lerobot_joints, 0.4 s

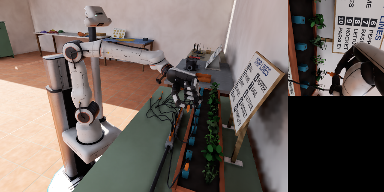R joints -38 -10 109 -77 54 -3, 601 179 1065, 55 -62 -57, 76 64 3, 0, tips 24 57 154, 26 83 156, 9 64 89, -15 62 80, -32 59 72. Torso joints 306. Base. Camera 882 -432 1420, -60 68 -43, 74 67 3
{"j1.pos": -38.2, "j2.pos": -9.9, "j3.pos": 108.5, "j4.pos": -76.7, "j5.pos": 53.5, "j6.pos": -3.4, "grip.pos": 0, "thumb_x.pos": 24.4, "thumb_y.pos": 56.6, "thumb_z.pos": 154.2, "index_x.pos": 25.7, "index_y.pos": 83.2, "index_z.pos": 156.3, "middle_x.pos": 9.2, "middle_y.pos": 64.4, "middle_z.pos": 89.1, "ring_x.pos": -14.6, "ring_y.pos": 61.5, "ring_z.pos": 79.7, "little_x.pos": -31.5, "little_y.pos": 59.3, "little_z.pos": 72.3, "t1.pos": 306.0, "forward.pos": 0.0, "left.pos": 0.0, "turn_left.pos": 0.0}

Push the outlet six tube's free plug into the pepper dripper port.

{"j1.pos": -26.1, "j2.pos": -10.0, "j3.pos": 115.0, "j4.pos": -91.9, "j5.pos": 35.7, "j6.pos": 9.2, "grip.pos": 0, "thumb_x.pos": 26.3, "thumb_y.pos": 66.5, "thumb_z.pos": 149.0, "index_x.pos": 27.5, "index_y.pos": 73.5, "index_z.pos": 151.9, "middle_x.pos": 9.2, "middle_y.pos": 64.5, "middle_z.pos": 89.2, "ring_x.pos": -14.9, "ring_y.pos": 61.9, "ring_z.pos": 79.2, "little_x.pos": -31.0, "little_y.pos": 59.3, "little_z.pos": 72.4, "t1.pos": 306.0, "forward.pos": -0.2, "left.pos": 0.1, "turn_left.pos": 0.0}
